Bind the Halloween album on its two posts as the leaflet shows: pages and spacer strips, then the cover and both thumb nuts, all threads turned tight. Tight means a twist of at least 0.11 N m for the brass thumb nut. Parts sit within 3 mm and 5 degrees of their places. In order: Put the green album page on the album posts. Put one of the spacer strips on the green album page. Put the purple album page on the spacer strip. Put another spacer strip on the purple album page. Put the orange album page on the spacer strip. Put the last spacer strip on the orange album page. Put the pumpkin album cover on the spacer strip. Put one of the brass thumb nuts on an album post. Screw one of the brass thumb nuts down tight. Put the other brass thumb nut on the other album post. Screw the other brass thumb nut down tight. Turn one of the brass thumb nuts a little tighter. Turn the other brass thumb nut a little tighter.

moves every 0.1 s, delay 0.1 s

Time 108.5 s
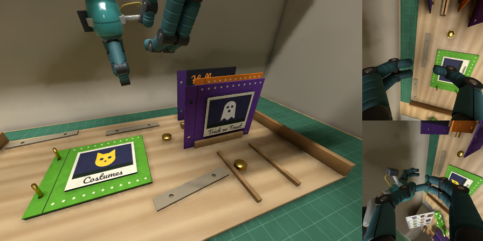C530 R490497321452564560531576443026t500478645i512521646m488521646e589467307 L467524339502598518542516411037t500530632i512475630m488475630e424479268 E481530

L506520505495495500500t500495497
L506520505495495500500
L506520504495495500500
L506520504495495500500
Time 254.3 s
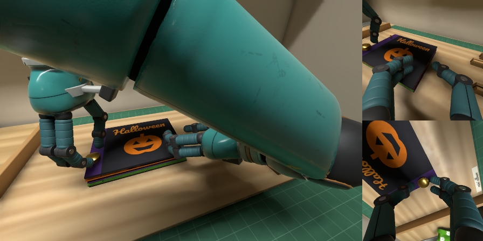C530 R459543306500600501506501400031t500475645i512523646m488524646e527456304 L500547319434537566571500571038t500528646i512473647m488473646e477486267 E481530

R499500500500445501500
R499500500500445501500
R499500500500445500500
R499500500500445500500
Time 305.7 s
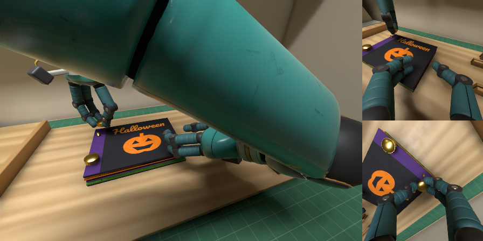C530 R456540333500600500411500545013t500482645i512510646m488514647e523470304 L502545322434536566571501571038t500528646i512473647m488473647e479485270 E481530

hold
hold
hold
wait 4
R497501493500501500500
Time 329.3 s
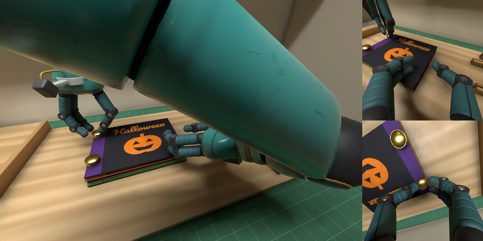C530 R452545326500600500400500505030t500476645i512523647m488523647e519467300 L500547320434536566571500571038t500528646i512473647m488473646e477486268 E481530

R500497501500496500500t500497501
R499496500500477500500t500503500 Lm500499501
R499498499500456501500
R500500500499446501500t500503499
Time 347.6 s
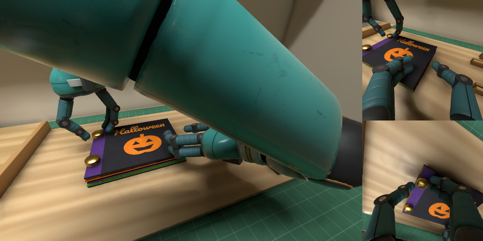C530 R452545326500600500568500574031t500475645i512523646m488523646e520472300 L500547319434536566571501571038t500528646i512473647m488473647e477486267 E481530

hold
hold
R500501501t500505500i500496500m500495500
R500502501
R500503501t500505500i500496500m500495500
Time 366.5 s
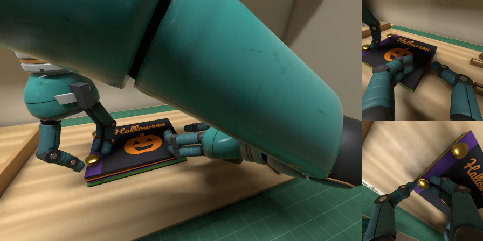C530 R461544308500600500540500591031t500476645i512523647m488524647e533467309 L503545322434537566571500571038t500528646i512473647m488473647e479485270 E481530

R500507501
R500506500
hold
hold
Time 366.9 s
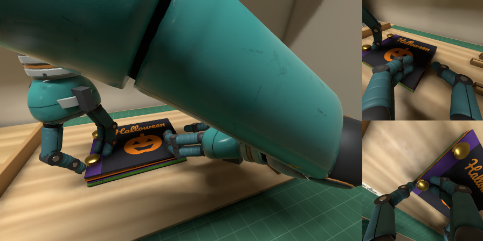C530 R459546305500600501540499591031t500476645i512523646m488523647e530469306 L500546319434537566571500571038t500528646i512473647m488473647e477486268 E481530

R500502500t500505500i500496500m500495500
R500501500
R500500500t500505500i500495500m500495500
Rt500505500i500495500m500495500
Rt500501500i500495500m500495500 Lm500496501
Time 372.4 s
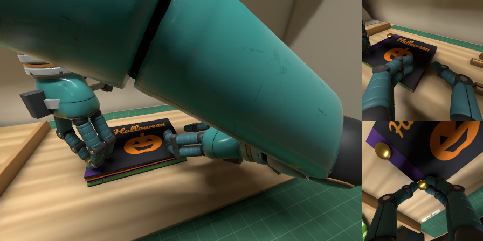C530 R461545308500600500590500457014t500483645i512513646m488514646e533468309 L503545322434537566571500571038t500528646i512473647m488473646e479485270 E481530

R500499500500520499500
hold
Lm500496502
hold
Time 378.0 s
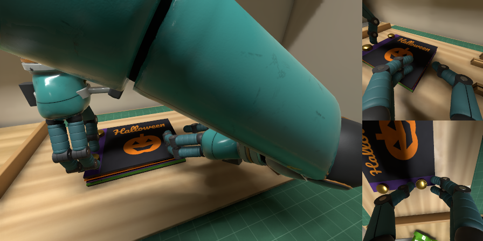C530 R459545305500600500537500407032t500475646i512524647m488524647e531468306 L500547319434536566571501571038t500528646i512473647m488472647e477486267 E481530

R500501500500499500500
R500501500
hold
R500500501 Lm500502500
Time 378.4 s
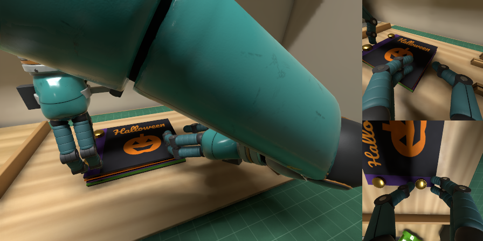C530 R459545305500600500540500408032t500475646i512524647m488524647e531468306 L500547319434536566571501571038t500528646i512473647m488472647e477486267 E481530

hold
Lm500503500
hold
R500501501
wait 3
R500502501t500506500i500495500m500495500
R499504502
R499504502t500506500i500495500m500495500
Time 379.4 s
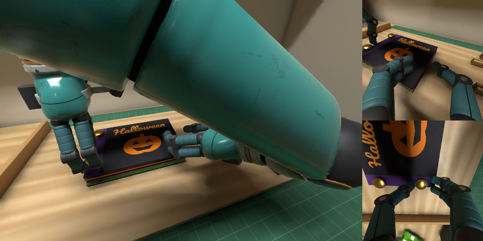C530 R459546305500600500540500408027t500478646i512522647m488522647e530469306 L500547319434536566571501571038t500528646i512473647m488473647e477486267 E481530

R499503502t500500499i500495500m500495500 Lm500503499
R500502501t500499500i500495500m500495500
Ri500495500m500495500
Ri500495500m500500499
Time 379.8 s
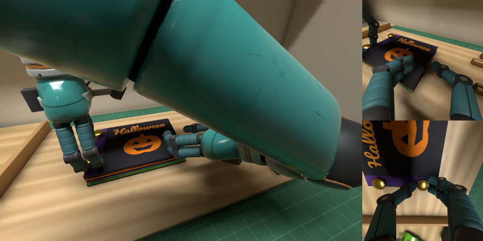C530 R459547306501600500540500408020t500479645i512516647m488517647e530469306 L500547319434536566571501571038t500528646i512473647m488473646e477486267 E481530

Ri500495500m500501500
Rt500501500i500499500m500499500
R500501501500502500500t500511497i500493497m500491498
R500501501500514500500t500517493i500488494m500486495
R500501501500525500500t500514494i500489495m500488495 Lm500504500
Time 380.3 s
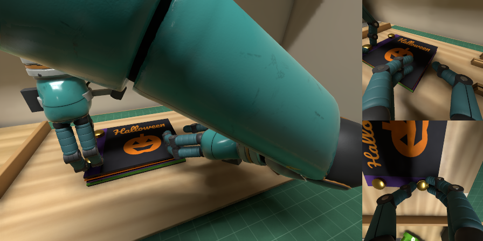C530 R459547306500600500536500407016t500481645i512513647m488516647e530469306 L500547319434536566571501571038t500528646i512473647m488473646e477486267 E481530

R500500501500519500500t500515494i500488495m500486495
Rt500517493i500487495m500484494
Rt500519491i500486494m500482492
Rt500522489i500484493m500480491
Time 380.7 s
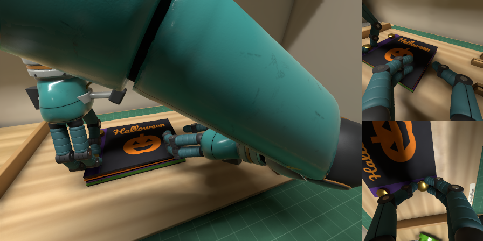C530 R459547306500600500516500401014t500482645i512511646m488515646e530469306 L500547319434536566571501571038t500528646i512473647m488473647e477486267 E481530

R499500501500503500500t500524488i500483492m500478490 Lm500504500
R499500500500515500500
R499500500500525500500
R499500500500519500500m500477490
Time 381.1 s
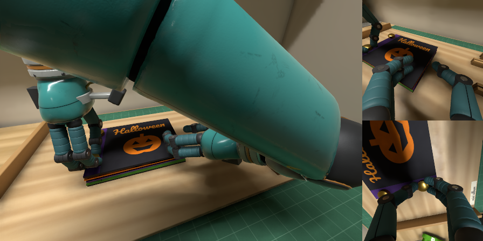C530 R459547306500600500501500400013t500483644i512510645m488515646e530469306 L500547319434536565571501571038t500528646i512473647m488473647e477486267 E481530

hold
R498500500500502500500i500486493
hold
Rt500518492i500490496m500482493
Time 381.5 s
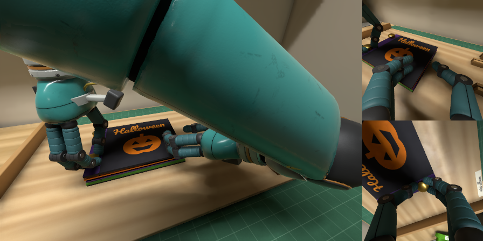C530 R459547306500600500490500401013t500483644i512509645m488516646e530469306 L500547319434536566571501571038t500528646i512473647m488472647e477486267 E481530

Rt500506498i500497499m500493498 Lm500505499
Rt500499500i500501500m500501500
Rt500498500i500502500m500502500
Rt500497500i500503500m500503500
R498500500t500496500i500504500m500504500
Rt500493500i500515500m500508500
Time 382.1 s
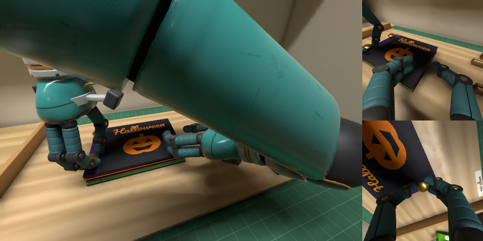C530 R459547306500600500489500401018t500479645i512511646m488519647e530469306 L500547319434536565571501571038t500528646i512473647m488473647e477486267 E481530

Ri500518501m500508500 Lm500505499
Rt500498501m500504500
Ri500505501
R501499501i500499500m500499500
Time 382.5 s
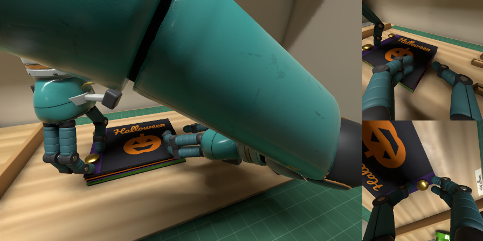C530 R459547306500600500489500401036t500474645i512527646m488526647e530469306 L500547319434536565570501571038t500528646i512473647m488473647e477486267 E481530

R500491502500499500500
R498483506500495500500i500498500
R493486522500482500500t500499500
R487493538500469500500
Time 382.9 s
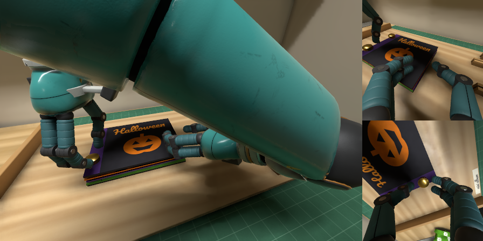C530 R458542308500600500496500400034t500474646i512525646m488525647e529467306 L500547319434536565571501571038t500528646i512473647m488473647e477486267 E481530

R484498543500464501500
R485499542500464501500
R491499527500477500500
R497500510501491500500
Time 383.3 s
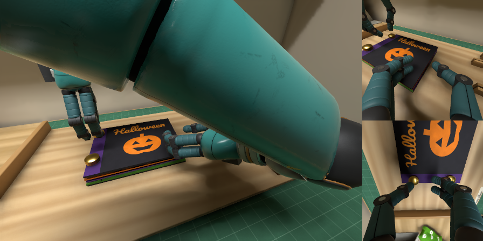C530 R452540325500600499545499411035t500474646i512525647m488525647e521470301 L500547319434536565570501571038t500528646i512473647m488473647e477486267 E481530

hold
hold
hold
hold
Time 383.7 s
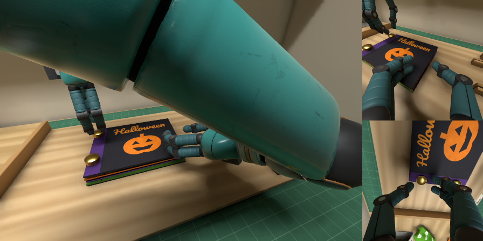C530 R452540326500600501548500412035t500474646i512525647m488525647e521470301 L500547319434536565570501571038t500528646i512473647m488473647e477486267 E481530

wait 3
R499505501499500500500t500503499i500499500m500498500
R499509502t500506498i500496499m500496499
R499512502499501500500t500502500i500499500m500499500
R499511502
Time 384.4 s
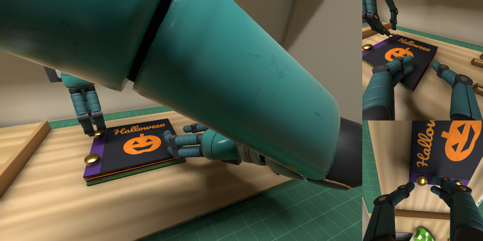C530 R452543327500600500548500412029t500477645i512523646m488523646e519472300 L500547319434536565570501571038t500528646i512473647m488473647e477486267 E481530

R500507502t500498501
R500502501
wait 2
R500500501
R501501502
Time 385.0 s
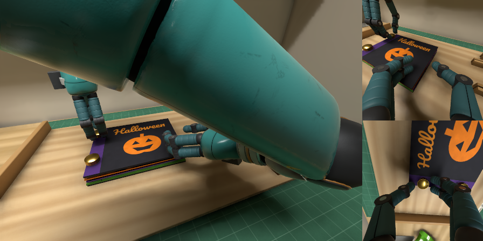C530 R452545327500600499547499412031t500476646i512524646m488523646e519473300 L500547319434536565571501571038t500528646i512473647m488473647e477486267 E481530

R501504501
R501507501
R500506501
hold
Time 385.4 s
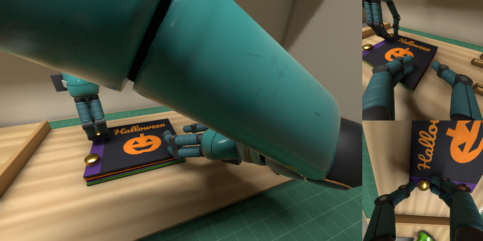C530 R452546328500600500547500412030t500477645i512524646m488523646e519474300 L500547319434536566571501571038t500528646i512473647m488473647e477486267 E481530

hold
R501502500t500503500i500496500m500496500
R501501500t500504500i500495500m500495500
R501500500
Rt500504500i500495500m500495500
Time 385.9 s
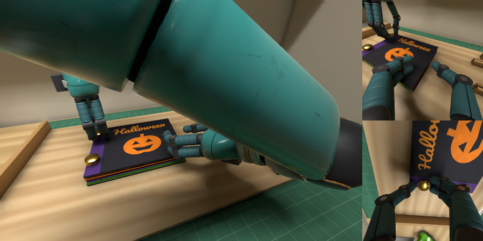C530 R452546328500600500548500412024t500479645i512520646m488520647e519474300 L500547319434536565570501571038t500528646i512473647m488473647e477486267 E481530

R500500500t500504500i500495500m500495500
Rt500504500i500495500m500499500
Rt500499500i500495500m500501500
Rt500501500i500499500m500498499
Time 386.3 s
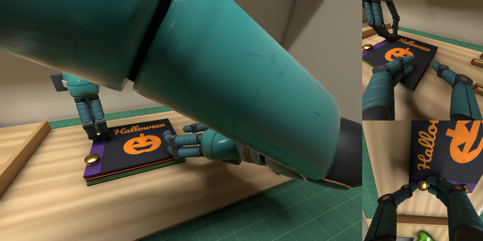C530 R452546328500600499547499412018t500482645i512515647m488519647e519474300 L500547319434536565571501571038t500528646i512473647m488473647e477486267 E481530

Rt500510496i500493497m500489496
R500500501500502500500t500519492i500487494m500484494
R500500501500515500500t500519492i500486494m500484495
R500500500500525500500m500485495
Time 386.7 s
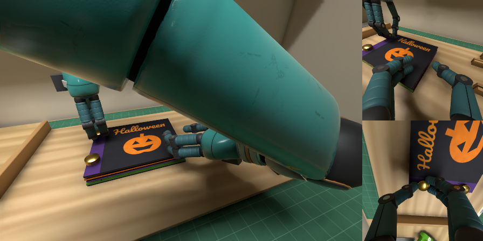C530 R452546328500600499539499408014t500484645i512513646m488517646e519474300 L500547319434536565570501571038t500528646i512473647m488473647e477486267 E481530

R500500500500519500500t500519491i500487494m500483493
R499500500t500521490i500485494m500480492
Rt500524488i500483493m500478491
Rt500525487i500483492
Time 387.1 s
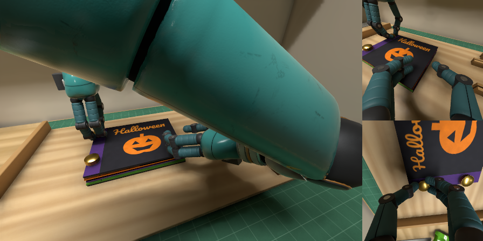C530 R452546328500600499523500403014t500484645i512512646m488517646e519474300 L500547319434536565570501571038t500528646i512473647m488473647e477486267 E481530

R499500500500503500500
R499500500500515500500
R499500500500525500500
R499500500500519500500 Lm500505499
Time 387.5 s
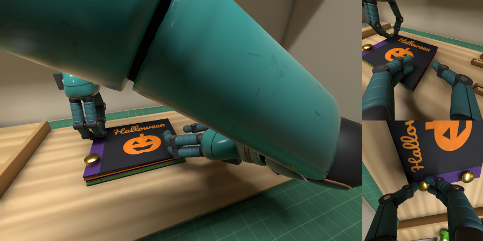C530 R452546328500600499504499400013t500484644i512512646m488517646e520473300 L500547319434536565570501571038t500528646i512473647m488473647e477486267 E481530

hold
hold
R499499501500515500500
R499499500500528500500
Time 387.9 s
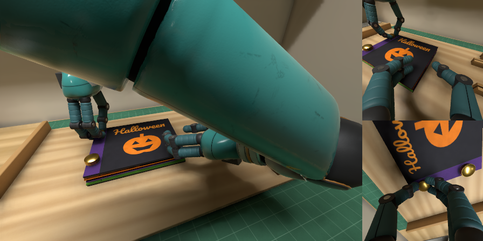C530 R452546328500600499490499401013t500484644i512512646m488517647e520473300 L500547319434536565570501571038t500528646i512473647m488473647e477486267 E481530

R498500500501521500500
R498500501
R498499501500502500500i500484493m500477490
hold
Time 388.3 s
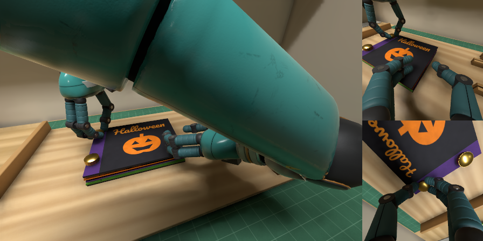C530 R452546327500600500472500404013t500484645i512511645m488517647e520473300 L500547319434536566571501571038t500528646i512473647m488473647e477486267 E481530

R497500501500503500500
R497500501500515500500
R498499501500525500500 Lm500506499
R498499501501519500500i500488494m500476489
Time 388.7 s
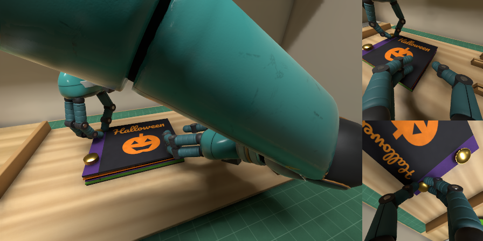C530 R452546327500600499453499412011t500485644i512508644m488518647e520473300 L500547320434536566571501571038t500528646i512473647m488473647e477486267 E481530

Ri500491495m500475489
Ri500495498
hold
Rt500519491i500498500m500480492
Rt500506498i500499500m500493498
Rt500499500i500501500m500501500
Rt500498500i500502500m500502500
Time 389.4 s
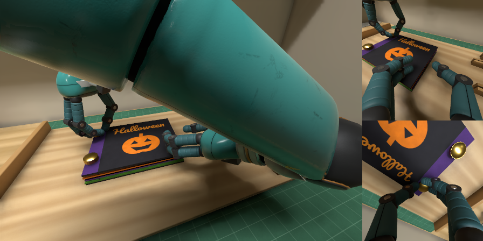C530 R452546328500600500448500415011t500484645i512505642m488519647e520473300 L500547320434536566571501571038t500528646i512473647m488473647e477486267 E481530

Rt500497499i500504500m500503499
Rt500497500i500506501m500504500 Lm500505499
R498501501t500492500i500518503m500506499
Rt500494501i500523505m500503500
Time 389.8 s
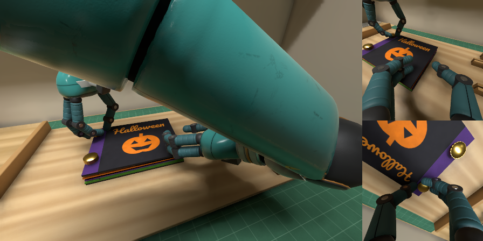C530 R452546328500600500448500415019t500479645i512507641m488524647e520473300 L500547320434536566571501571037t500528646i512473647m488473647e477486267 E481530

Rt500495501i500527506
R499502500500500500500i500516504
R500500501i500502501 Lm500504499
R501495501i500496500
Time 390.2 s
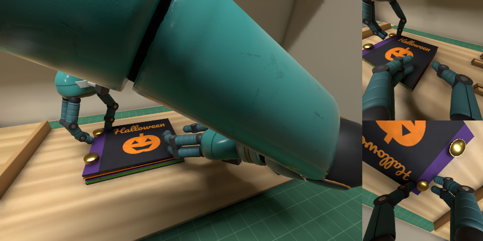C530 R452546328499600500448500415036t500474645i512530647m488525647e520473300 L500547319434536566571501571037t500528646i512473647m488474646e477486267 E481530

R501489499500498500500i500495500
R504487492500488500500
R506489483500475500500
R508492477500466500500
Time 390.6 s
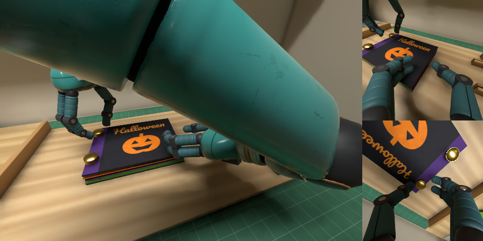C530 R453541324500600501465500406034t500474646i512525647m488525647e523469303 L500547319434536566571501571037t500528646i512473647m488473646e477486267 E481530

R510496473499462500500 Lm500504500
R510499471499460500500
R510500472500460500500
R508500477500466500500
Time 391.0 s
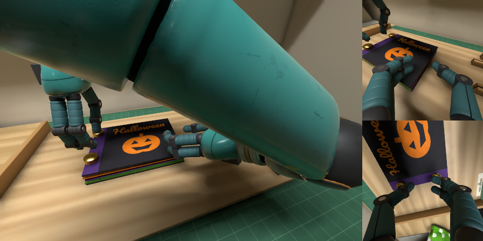C530 R457540311500600501524501403034t500474646i512525647m488525647e529467306 L500547319434536566571501571037t500528646i512473647m488473647e477486267 E481530

R506499483499475500500
R504500491499486500500 Lm500503499
hold
hold
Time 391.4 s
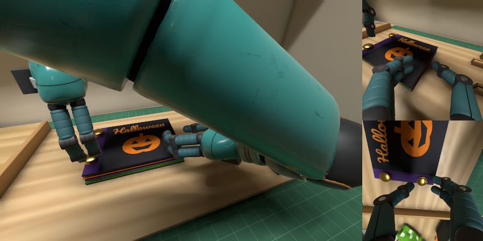C530 R459540306500600500547500412034t500474646i512525647m488525647e531466306 L500547319434536566571501571037t500528646i512473647m488473646e477486267 E481530

hold
R500500500
Lm500503500
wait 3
R499505501t500502499i500497499m500498499
R497509501t500506499i500495499m500495499
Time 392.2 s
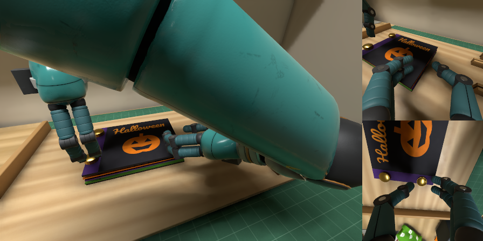C530 R459540306500600500546500411034t500474645i512525647m488525647e531467306 L500547319434536566571501571038t500528646i512473647m488473647e477486267 E481530

R497511501t500502500i500498500m500498500
R498511500t500499500i500501500
R499507500m500501500
Ri500501500m500501500
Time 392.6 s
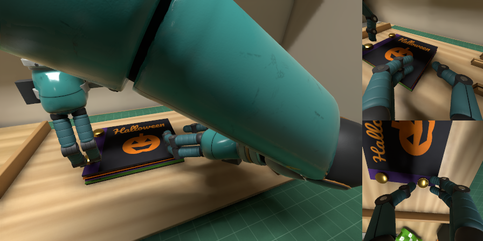C530 R458545306500600500546500411029t500476645i512523646m488523647e530469306 L500547319434536566571501571037t500528646i512473647m488473647e477486267 E481530

hold
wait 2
R501501501
R501505501
R501508501
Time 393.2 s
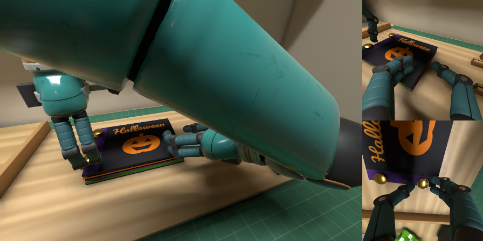C530 R458546307500600500546500411031t500475645i512524646m488523646e530470306 L500547319434536566571501571038t500528646i512473647m488473647e477486267 E481530

R500506500
R500502500
Rt500500501
Lm500502500
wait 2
R500501500t500504500i500496500m500496500
Rt500505500
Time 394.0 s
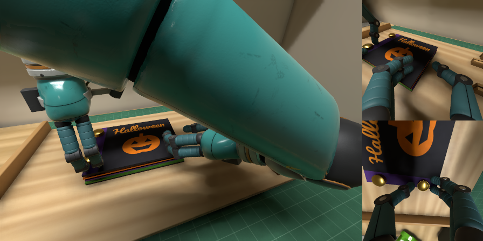C530 R458547307500600501546501411030t500476645i512523646m488523646e530470306 L500547319434536566571501571038t500528646i512473647m488473647e477486267 E481530

R500500500i500495500m500495500
Rt500505500i500495500m500495500
Rt500505500i500495500m500495500
Rt500505500i500495500m500495500
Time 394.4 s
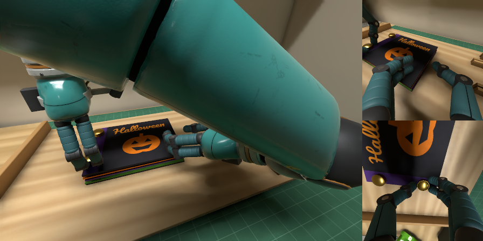C530 R458546307500600500546500411020t500481646i512518646m488518647e530470306 L500547319434536566571501571038t500528646i512473647m488473647e477486267 E481530

Rt500499500i500495500m500501500
Rt500505498i500497499m500496499
Rt500516493i500490495m500488495
R500501501500503500500t500525488i500484492m500481492
R500500501500515499500t500520491i500487494m500485494
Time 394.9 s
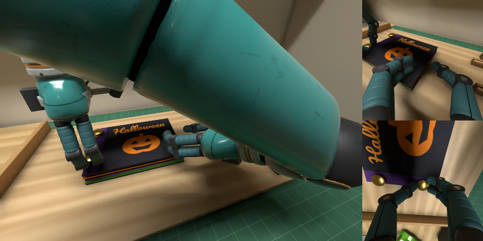C530 R458547307500600500546500411015t500483645i512514646m488516646e530470306 L500547319434536566571501571038t500528646i512473647m488473647e477486267 E481530

R500500500500525499500i500488495 Lm500502499
R500500500500518500500t500521490i500486494m500483493
Rt500524489i500484494m500480492
Rt500526487i500483493m500478491
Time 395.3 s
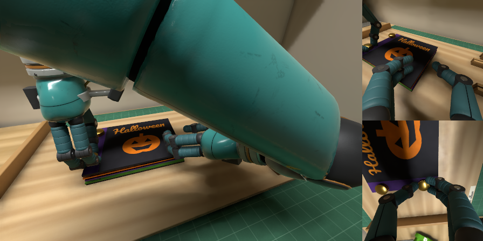C530 R458547307500600500522500403014t500484645i512513645m488516646e530470305 L500547320434536566571501571038t500528646i512473647m488473646e477486267 E481530

R500500500500501500500
Rm500477490 Lm500503500
hold
R499500500500502500500
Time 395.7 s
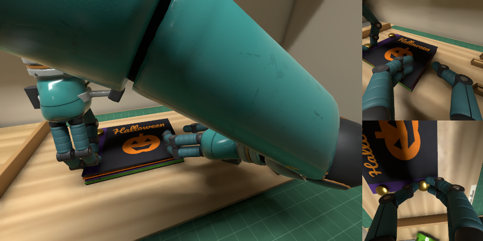C530 R458547307500600500522500402013t500484645i512513645m488517646e530470305 L500547320434536566571501571038t500528646i512473647m488473646e477486267 E481530

R499500500500514500500
R499500500500525500500
R499500500500520500500e499496500 Lm500503500
hold
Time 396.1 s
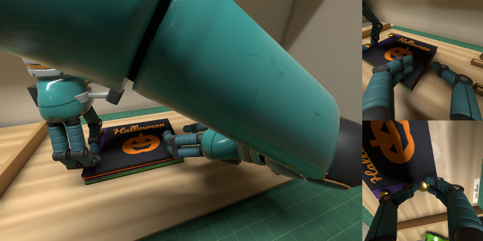C530 R458547307500600500499500400012t500484645i512511645m488517647e530470306 L500547320434536566571501571038t500528646i512473647m488472647e477486267 E481530

Ri500487494
hold
Rt500519491i500490496m500482493 Lt500504500i500496500m500499500
Rt500507498i500497499m500493498 Lt500506500i500494500m500496500
Rt500499500i500501500m500501500 Lm500495500
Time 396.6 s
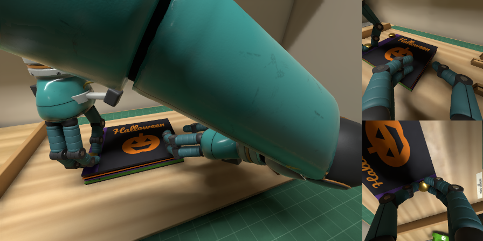C530 R458547307500600500497500400013t500484645i512511645m488517647e529469306 L500547320434536566571501571041t500530646i512471647m488472647e477486267 E481530

Rt500498500i500502500m500502500 Lm500494500
R498500500t500497500i500503500m500503500 Lm500494500
Rt500496500i500504500m500503500
Rt500489500i500515501m500509500 Lm500494501
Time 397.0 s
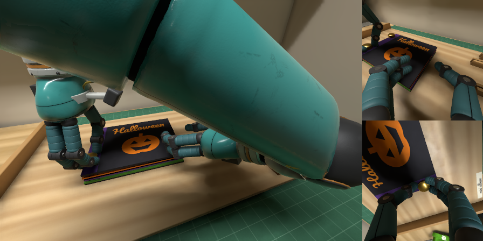C530 R458546307500600500496500400019t500481645i512513646m488521647e529469305 L500547320434536566571500571047t500534646i512467647m488470646e477486267 E481530

Rt500491500i500517501m500506500 Lm500493501
Rt500495500i500514500 Lm500492501
Rt500499500i500504500
R500499500i500499500 L500502498m500491502
